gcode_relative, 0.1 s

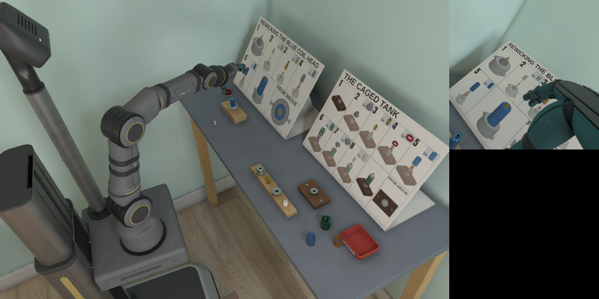R 499 328 1034, 21 35 -92, 85 40 34, 81, tips 13 -10 103, 20 89 104, 5 90 105. Base. Camera 192 -771 1852, 15 69 -71, 94 -32 -10

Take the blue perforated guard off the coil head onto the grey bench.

G91 G1 X-4.8 Y8.8 Z-8.4 A-2.3 B-0.8 C2.7 S80.6
